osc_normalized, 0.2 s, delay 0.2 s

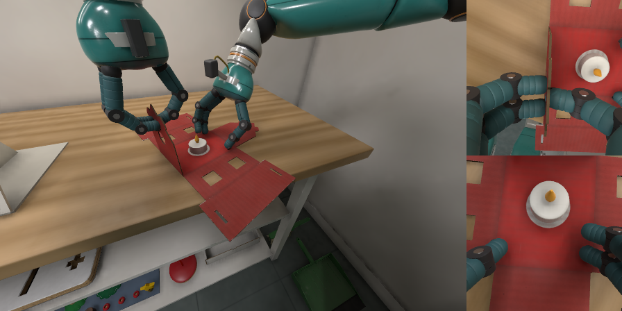R 454 -168 19, -11 52 -85, 95 31 7, 67, tips 0 -43 142, 12 41 143, -12 41 143. L 434 -58 81, -1 1 -100, 19 -98 -1, 0, tips 0 10 129, 12 -4 130, -12 -4 130. Base. Head -32 39. Camera 174 -45 205, 66 -41 -63, -53 -85 0

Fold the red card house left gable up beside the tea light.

[0.025, -0.112, 0.110, -0.096, 0.030, -0.275, 0.19, 0.000, -0.007, 0.001, 0.000, 0.006, -0.001, 0.000, -0.019, -0.027, -0.003, 0.002, 0.000, 0.000, 0.000, 0.000, 1.00, 0.000, 0.000, 0.000, 0.000, 0.000, 0.000, 0.000, 0.000, 0.000, 0.000, 0.000, 0.000, 0.000, 0.000]
